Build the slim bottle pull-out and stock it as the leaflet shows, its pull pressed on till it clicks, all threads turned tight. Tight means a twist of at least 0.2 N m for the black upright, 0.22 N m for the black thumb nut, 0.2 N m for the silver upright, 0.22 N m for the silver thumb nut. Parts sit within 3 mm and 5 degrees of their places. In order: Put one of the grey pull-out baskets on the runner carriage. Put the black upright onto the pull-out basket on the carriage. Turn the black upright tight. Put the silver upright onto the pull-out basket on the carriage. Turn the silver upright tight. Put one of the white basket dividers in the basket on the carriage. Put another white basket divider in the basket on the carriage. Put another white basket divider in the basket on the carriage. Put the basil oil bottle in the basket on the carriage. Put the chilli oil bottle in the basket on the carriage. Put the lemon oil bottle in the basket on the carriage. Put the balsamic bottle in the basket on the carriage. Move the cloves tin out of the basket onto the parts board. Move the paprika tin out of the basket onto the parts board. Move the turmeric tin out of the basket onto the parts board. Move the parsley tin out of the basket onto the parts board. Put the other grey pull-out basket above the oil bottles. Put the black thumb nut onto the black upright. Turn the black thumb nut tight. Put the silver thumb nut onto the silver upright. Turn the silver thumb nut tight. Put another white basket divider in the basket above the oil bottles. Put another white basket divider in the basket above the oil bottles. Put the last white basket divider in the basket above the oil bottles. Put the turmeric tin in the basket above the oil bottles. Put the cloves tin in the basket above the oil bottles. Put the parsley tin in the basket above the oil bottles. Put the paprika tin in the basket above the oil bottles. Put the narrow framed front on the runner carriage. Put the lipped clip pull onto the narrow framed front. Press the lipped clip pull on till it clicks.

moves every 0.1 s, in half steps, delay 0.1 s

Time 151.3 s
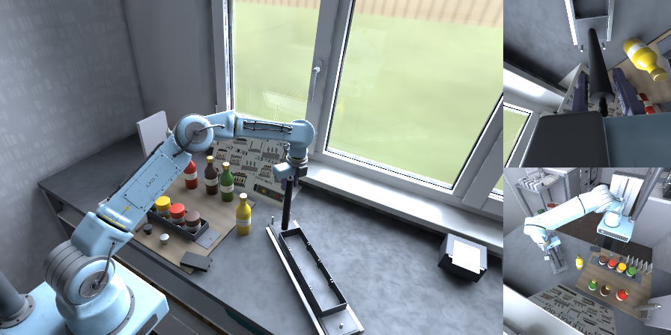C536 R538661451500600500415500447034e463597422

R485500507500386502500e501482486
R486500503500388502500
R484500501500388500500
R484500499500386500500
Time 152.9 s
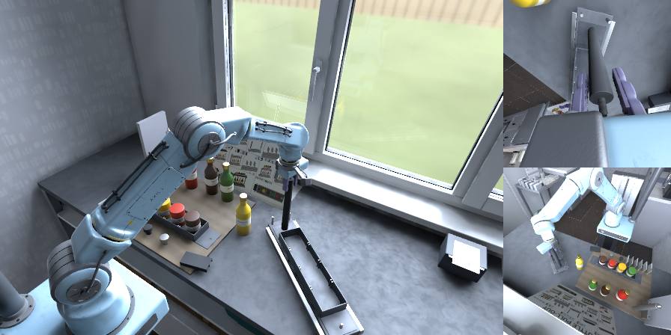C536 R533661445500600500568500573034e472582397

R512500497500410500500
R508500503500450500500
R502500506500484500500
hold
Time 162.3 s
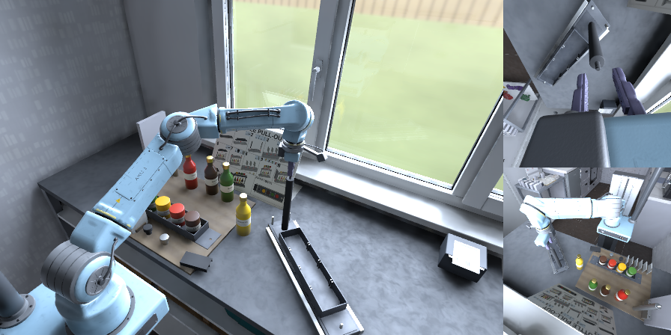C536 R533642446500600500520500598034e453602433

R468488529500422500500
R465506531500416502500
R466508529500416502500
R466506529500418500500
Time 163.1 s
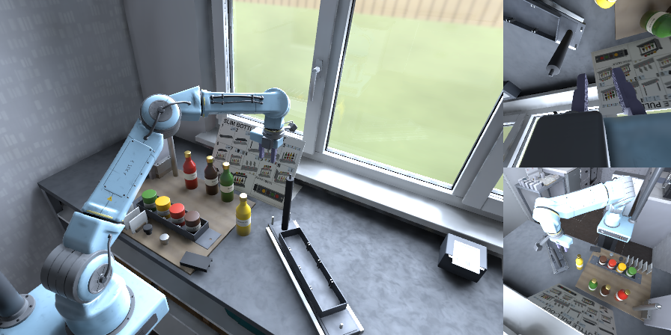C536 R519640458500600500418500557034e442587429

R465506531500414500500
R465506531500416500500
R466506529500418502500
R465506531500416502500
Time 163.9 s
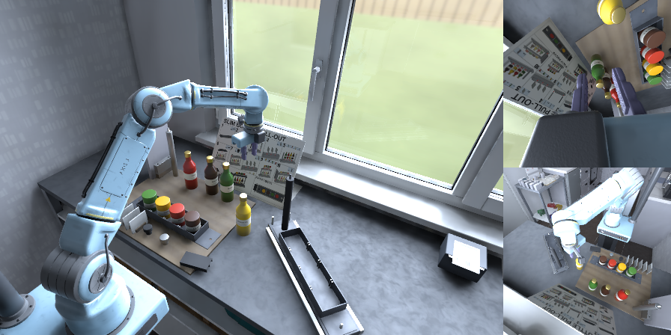C536 R503643472500600500428500431034e437580425

R465506531500416500500
R463506531500416500500
R466506529500416500500
R466506529500416502500
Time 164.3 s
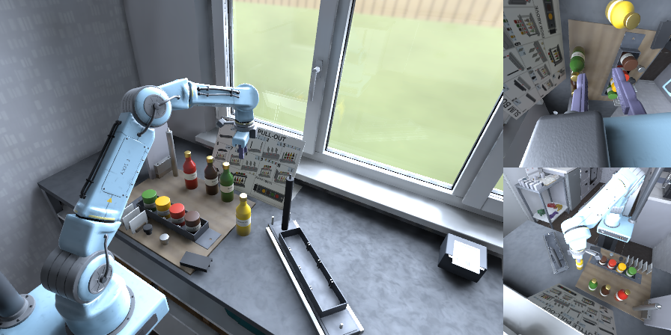C536 R495645479500600500484500401034e436578424

R465506531500416500500
R465506531500416500500
R466506529500418500500
R470506528500422500500
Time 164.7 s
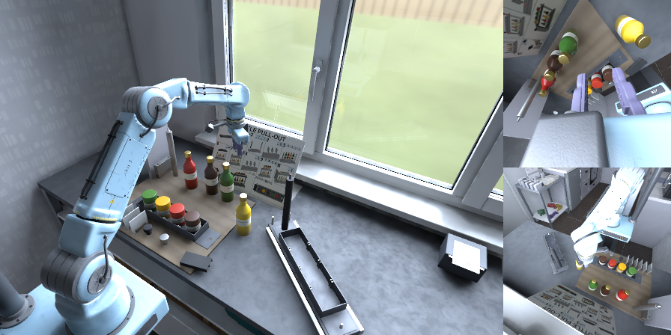C536 R487646485500600500546500411034e437578423

R472506526502430500500
R478504518502448500500
R485502511500464500500
R491500507500482500500
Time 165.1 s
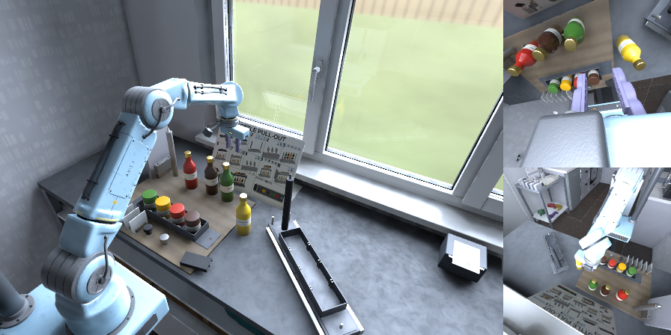C536 R482647490500600501582501442034e437578423

hold
hold
hold
B500503500
B500512500
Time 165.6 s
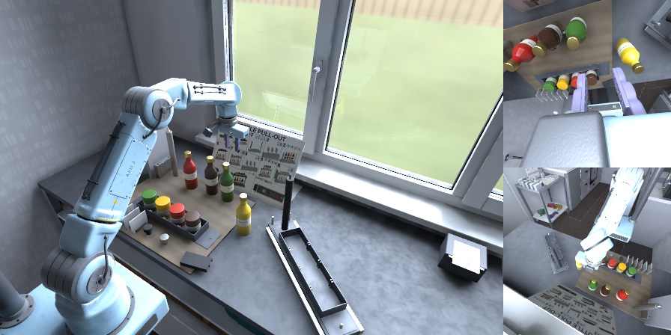C536 R481647491500600501584501446034e437578424

R500500500 B500524500
B500535500
B500545500
B500553499
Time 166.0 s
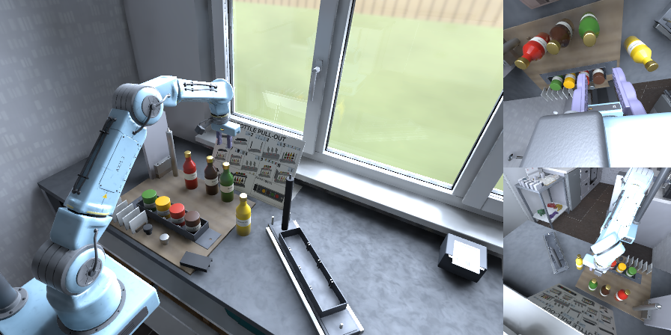C536 R471647497500600501584501446034e429578429

B500558499
B500561499
B500561500
B500558500
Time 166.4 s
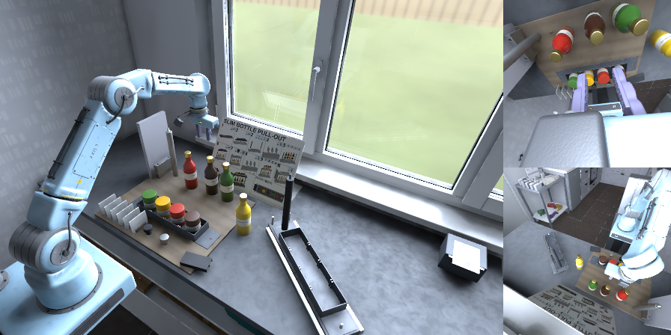C536 R450647511500600501584501446034e409578442

B500553500
B499545499
B499536499
B501525500
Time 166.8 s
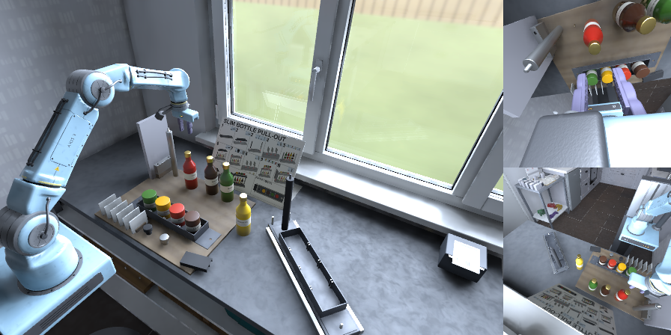C536 R433647522500600500584500446034e389578455

B501513500
hold
hold
hold
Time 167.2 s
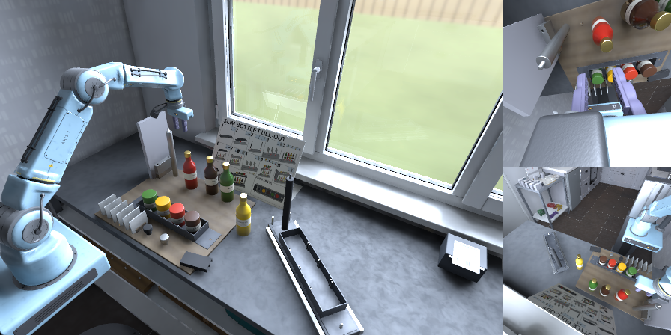C536 R427647525500600501584500446034e383578459

hold
hold
hold
R489502511500500500504
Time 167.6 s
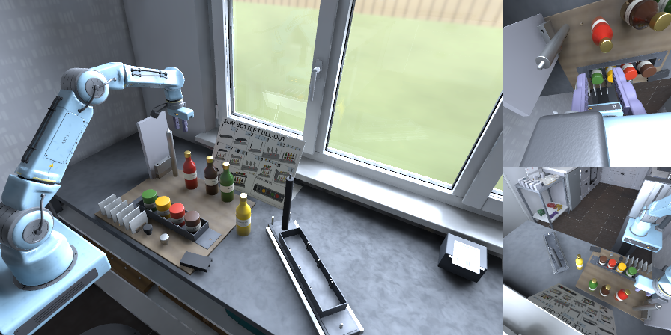C536 R427647525500600501584501446034e383578459

R474504522
R457506537
R448508546
R442508550
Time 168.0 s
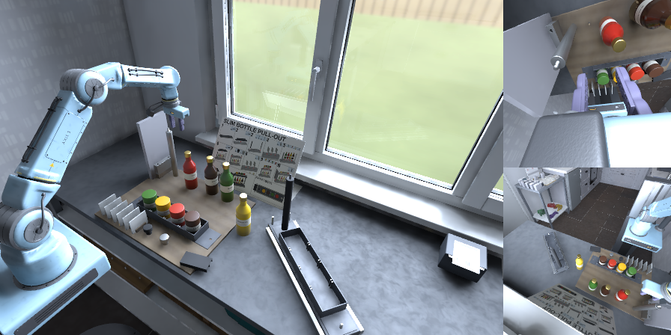C536 R420648531500600501584501446038e381580461

R446506548500498500500
R457504537
R470504526
R485502513
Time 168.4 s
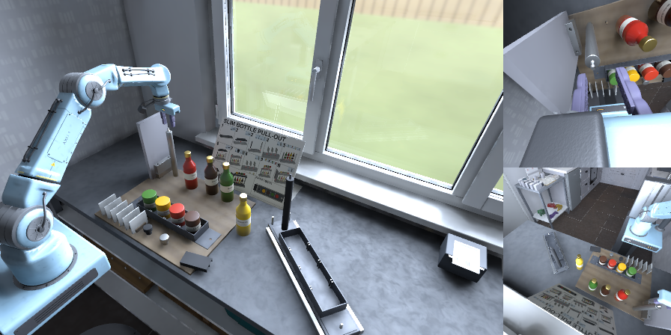C536 R410649540500600500584500446038e376584467

hold
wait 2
R500500500
hold
hold
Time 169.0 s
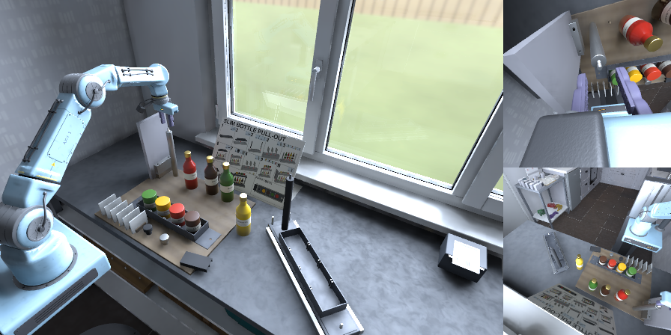C536 R409650541500600501584501446038e375585468

R500520500
R500540498
R500556498
R500560498
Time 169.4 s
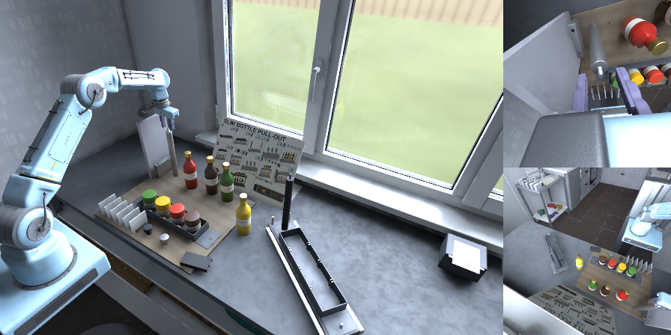C536 R409655541500600500584501446038e375586468

R502554500
R502542500
R504526496
R504514494
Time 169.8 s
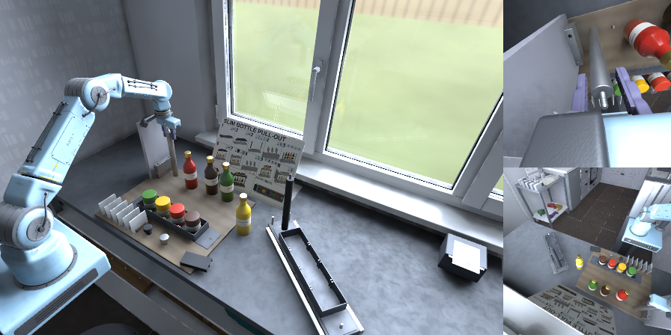C536 R409666541500600500584501446038e376589470

R504506496
hold
hold
R500500500500500500462
hold
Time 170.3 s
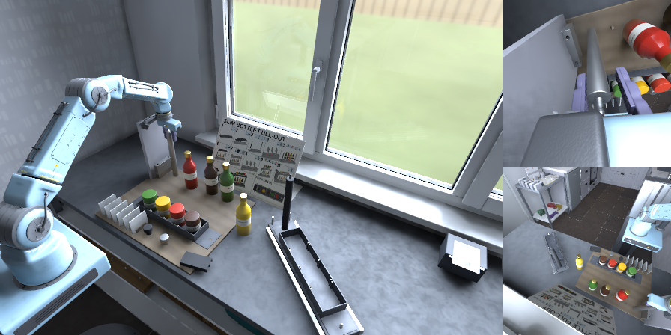C536 R410667540500600501584501446038e377590470

hold
hold
hold
hold
